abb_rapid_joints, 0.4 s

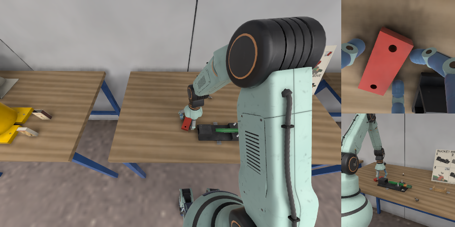R joints -12 34 112 -3 27 130, 429 94 19, 0 0 -100, -43 -90 0, 61, tips 0 -54 146, 22 13 147, -31 18 146. Torso joints 281. Base. Camera 42 210 698, 54 0 -84, 0 -100 0
MoveAbsJ [-11.7,33.9,112.3,-3.3,26.5,129.8], vmax, fine, tool0;
g_MoveTo 61.2;
Set_thumb [0.0,-54.0,146.5];
Set_index [22.5,12.7,146.7];
Set_middle [-31.2,17.9,146.4];
Set_torso [281.3];
Set_base [0.0,0.0,0.0];

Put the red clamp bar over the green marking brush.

g_MoveTo 49.5;
Set_thumb [0.0,-33.1,145.8];
Set_index [23.1,13.3,147.5];
Set_middle [-31.6,18.3,146.4];
Set_base [0.0,0.1,0.0];
